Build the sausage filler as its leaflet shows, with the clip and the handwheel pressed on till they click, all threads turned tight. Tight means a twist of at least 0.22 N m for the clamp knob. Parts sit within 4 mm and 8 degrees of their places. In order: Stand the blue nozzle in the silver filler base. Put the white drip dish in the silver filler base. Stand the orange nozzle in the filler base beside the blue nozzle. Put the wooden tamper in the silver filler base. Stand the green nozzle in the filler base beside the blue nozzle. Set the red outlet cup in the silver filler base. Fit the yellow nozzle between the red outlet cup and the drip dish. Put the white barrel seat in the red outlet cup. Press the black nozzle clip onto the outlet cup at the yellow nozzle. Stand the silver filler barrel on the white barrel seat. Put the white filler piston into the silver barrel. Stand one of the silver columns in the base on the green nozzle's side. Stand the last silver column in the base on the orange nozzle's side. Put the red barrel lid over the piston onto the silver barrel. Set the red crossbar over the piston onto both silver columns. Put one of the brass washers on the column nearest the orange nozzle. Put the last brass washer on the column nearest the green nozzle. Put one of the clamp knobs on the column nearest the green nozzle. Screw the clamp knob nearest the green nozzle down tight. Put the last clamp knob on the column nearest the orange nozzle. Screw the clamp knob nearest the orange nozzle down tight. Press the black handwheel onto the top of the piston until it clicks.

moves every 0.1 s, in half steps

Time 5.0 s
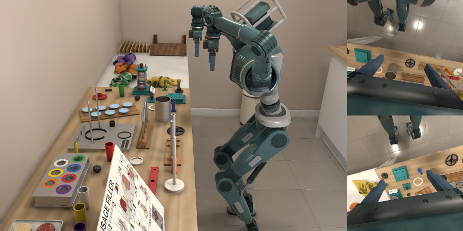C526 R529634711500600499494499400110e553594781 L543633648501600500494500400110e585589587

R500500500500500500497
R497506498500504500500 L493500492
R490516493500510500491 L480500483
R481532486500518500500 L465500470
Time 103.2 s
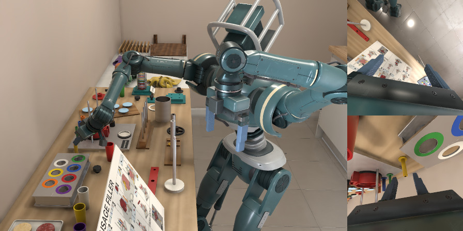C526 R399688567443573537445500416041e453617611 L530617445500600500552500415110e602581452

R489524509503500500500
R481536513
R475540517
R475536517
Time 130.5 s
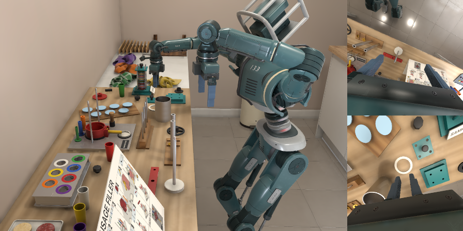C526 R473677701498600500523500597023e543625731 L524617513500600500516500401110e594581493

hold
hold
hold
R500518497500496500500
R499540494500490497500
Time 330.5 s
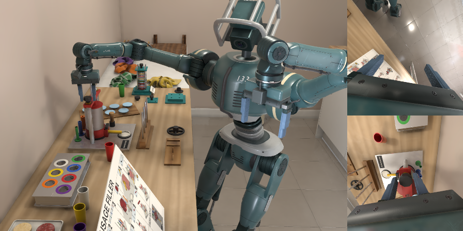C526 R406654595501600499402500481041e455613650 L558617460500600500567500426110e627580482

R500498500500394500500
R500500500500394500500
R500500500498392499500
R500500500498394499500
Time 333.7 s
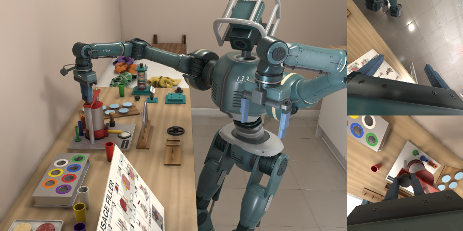C526 R405654594499600499438501579030e455612650 L557617460500600500567500426110e627581482

R508500503502608497500
R508500503502606497500
R509500501501606496500e502496501
R509500501501606496500e503492502
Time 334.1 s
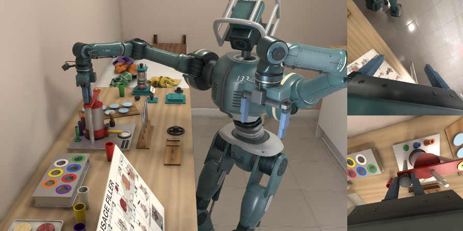C526 R404654595499600499513501599030e455612650 L557617460500600500567500426110e627580482

R508500499500606497500
R508500499500606497500
R508500499500604497500
R507500498500606497500
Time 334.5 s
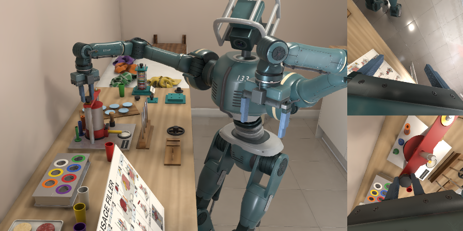C526 R405654595499600500579501561030e455612650 L557617461500600500567500426110e627580482

R507500498500606497500
R507500498500606497500e501492498
R505500496500606497500
R505500496500598497510
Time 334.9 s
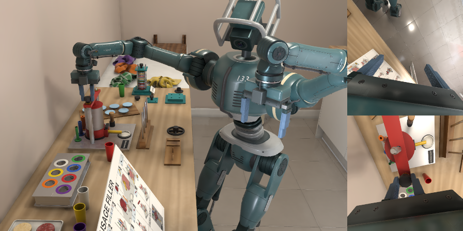C526 R405654595500600500599500488030e455611650 L558617460500600500567500426110e627580482

R504500495498562499500
R502500497500522500500
hold
R500500500500494497500
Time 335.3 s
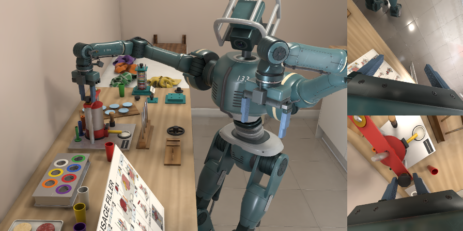C526 R406654595500600500592500461040e455611650 L558617460500600500567500426110e627580482

R500500500498456499500
R500500500500416500500
R500500500500396500500
R500500500500394500500e500500500
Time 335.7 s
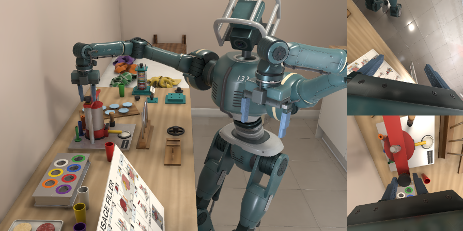C526 R406654595501600500599499510040e455612650 L558617460500600500567500426110e627580482

R500500500498394499500
R500500500498394499500
R500500500500394500500
R500500500499394502500e502498504
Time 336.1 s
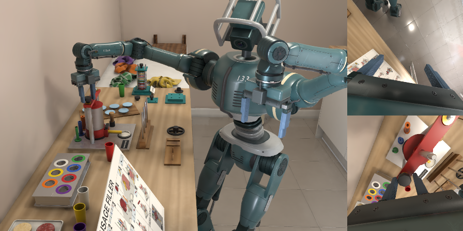C526 R406654595501600500563500577040e455612650 L558617460500600500567500426110e627580482

R500500500498394499500
R500500500498394499500
R500500500500392500500
R500500500499394502500
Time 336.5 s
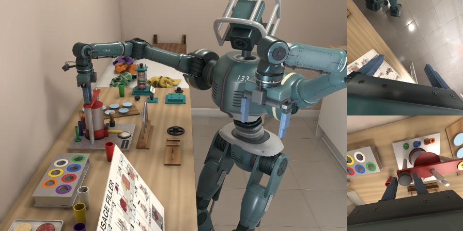C526 R406654595501600500490500600040e455612650 L558617460500600500567500426110e627580482

R500500500498394499500
R500500500498394499500e502498501
R500500500500394500500
R500500500499392502500
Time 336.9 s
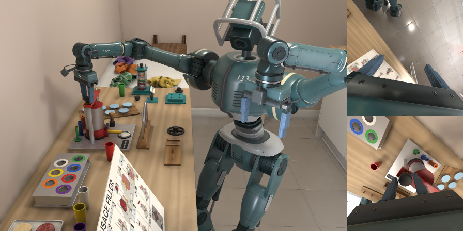C526 R406654595501600500422501563040e455612650 L558617460500600500567500426110e627580482

R500500500498394499500
R499500502498394499500
R500500500500394500500
R500500500500394500500e503496502
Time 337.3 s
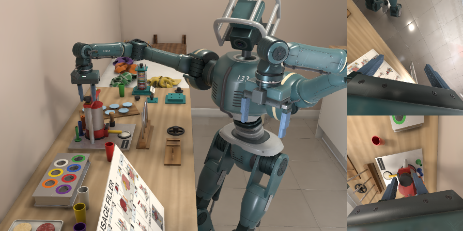C526 R406654595501600500401501489040e455614650 L558617460500600500567500426110e627580482

R500500500500396500500
R500500500498394499500
R500500500498392499500
R500500500498394499500
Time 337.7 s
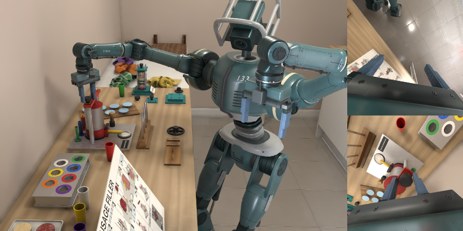C526 R406654595501600499437500422040e455614650 L558617460500600500567500426110e627580482

R500500500500394500500
R500500500499394502500
R500500500498396499500e502496501
R500500500498400499500
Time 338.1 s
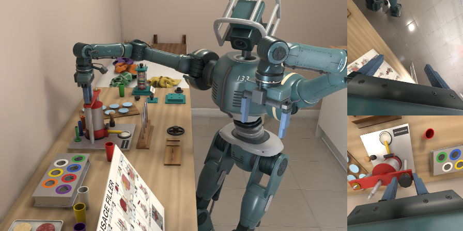C526 R406654595501600499509499400040e455614650 L558617460500600500567500426110e627580482

R500500500500436500500
R500500500
R500500500500496500500
hold
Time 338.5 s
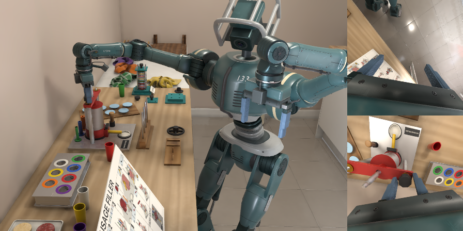C526 R406654595501600500537499407040e455614650 L558617460500600500567500426110e627580482

hold
R500500500500502500460
hold
R500500500500500500500
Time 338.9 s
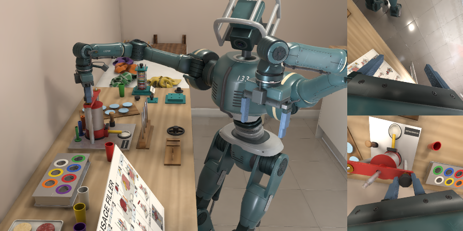C526 R406654595501600500537499407031e455614650 L558617460500600500567500426110e627580482

hold
R501500498500506500500
R500500500500544500500
R500500500500582500500
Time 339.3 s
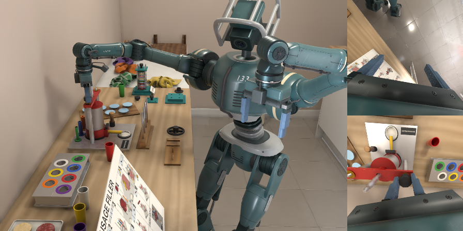C526 R406654595501600499517499401031e455614650 L558617460500600500567500426110e627580482

R500500500500602500500
R500500500502608501500
R500500500502608501500e500490497
R500500500503608500500
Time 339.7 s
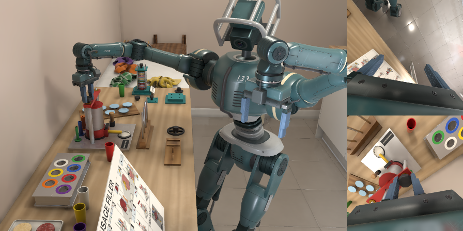C526 R405654594501600499443499418031e455614650 L558617460500600500567500426110e627580482

R500500503503608500500
R500500503503608500500
R502500504503606500500
R502500504503604500500
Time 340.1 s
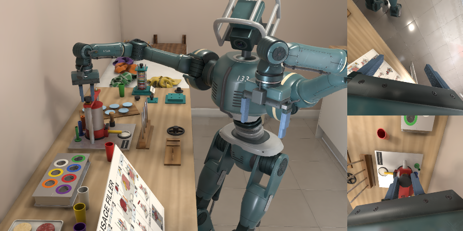C526 R405654594500600499401500483031e455614650 L558617460500600500567500426110e627580482

R502500504503606500500e500492497
R504500505502606497500
R505500504502608497500
R505500504502606497500
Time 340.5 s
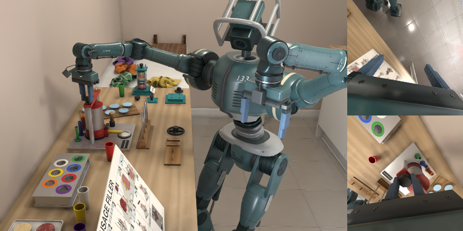C526 R405654594499600499419500558031e455613650 L557617460500600500567500426110e627580482

R506500505502606497500
R508500503502606497500
R508500503502606497500e501494498
R508500503501604496500e501492498
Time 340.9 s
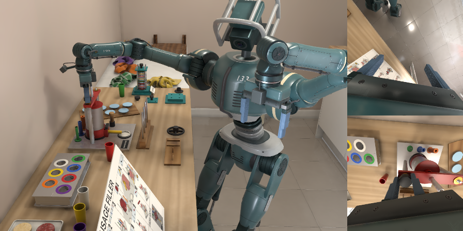C526 R404654595499600499484501599031e455612650 L557617460500600500567500426110e627580482

R509500501501606496500e500494497
R509500501501606496500
R508500499500606497500
R508500499500606497500
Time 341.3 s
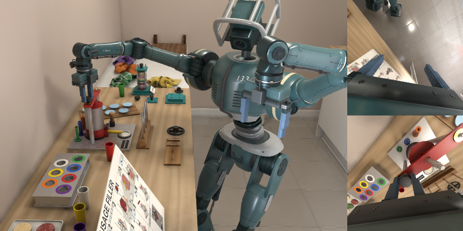C526 R405654595499600500558501582031e455612650 L557617460500600500567500426110e627580482

R508500499500606497500
R507500498500606497500
R507500498500606497500e500492497
R507500498500606497500
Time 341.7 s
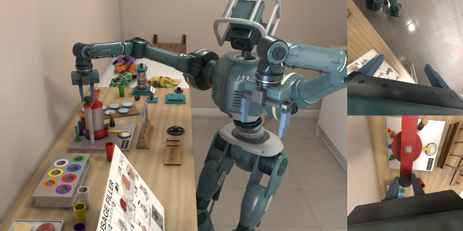C526 R405654595500600500599500516031e455611650 L558617461500600500567500426110e627580482

R505500496498606499500
R505500496498598499510
R504500495498564499500
R501500498
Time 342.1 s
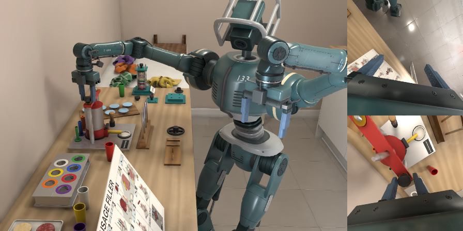C526 R406654595500600499592499460041e455611650 L558617460500600500567500426110e627580482

hold
R500500500500492500500
R500500500500456500500
R500500500500416500500
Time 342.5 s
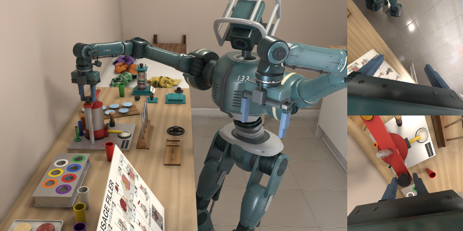C526 R406654595500600499598499481041e455611650 L558617460500600500567500426110e627580482

R500500500500400500500e502498501
R500500500500394500500
R500500500500394500500
R500500500498394499500
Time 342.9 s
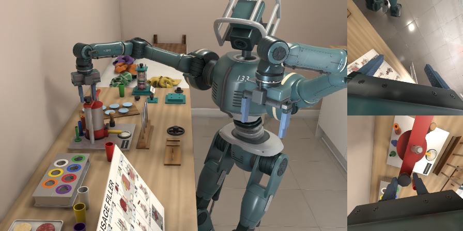C526 R406654595500600500583500555041e455612650 L558617460500600500567500426110e627580482

R500500500498394499500
R500500500500392500500
R500500500500392500500e500496497
R500500500500394500500
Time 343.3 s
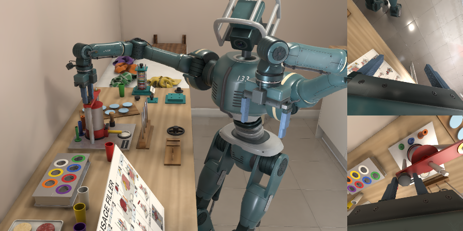C526 R406654595501600500519500598041e455612650 L558617460500600500567500426110e627580482

R500500500497394500500
R500500500498394499500
R500500500500394500500
R500500500500394500500
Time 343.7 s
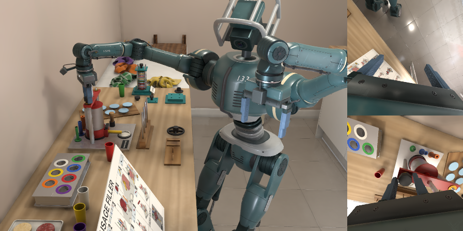C526 R406654595501600500445500583041e455613650 L558617460500600500567500426110e627580482

R500500500498394499500e502496501
R500500500498394499500
R500498500497392500500
R500500500500392500500
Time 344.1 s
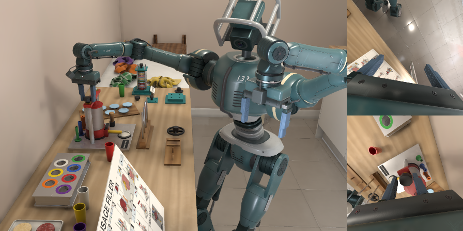C526 R406654595501600499402501519041e455613650 L558617460500600500567500426110e627580482

R500500500500394500500
R500500500500402500500
R500500500498438499500
hold
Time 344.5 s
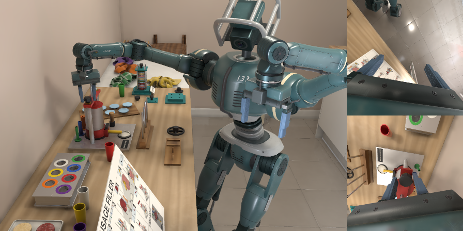C526 R406654595501600499407501463041e455614650 L558617460500600500567500426110e627580482

R500500500500496500500
hold
R500500500500500500460
hold
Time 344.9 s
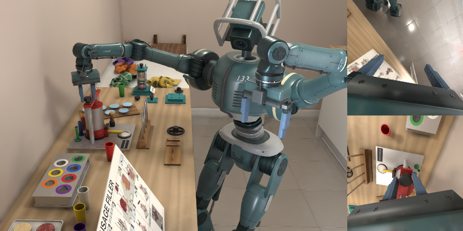C526 R405654595500600499407500463033e455614650 L558617460500600500567500426110e627580482

hold
hold
R503500502500508500500
R503500502500542500500
